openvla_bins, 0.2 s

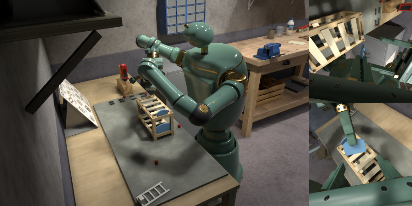R -12 -125 1219, -3 97 -23, -99 0 11, 76. L -8 -88 1159, 10 28 95, 1 -96 28, 4. Base. Camera 763, -7 -87 -48

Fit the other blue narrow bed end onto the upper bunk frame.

109 123 163 153 128 125 176 120 128 145 95 122 112 0 128 128 128
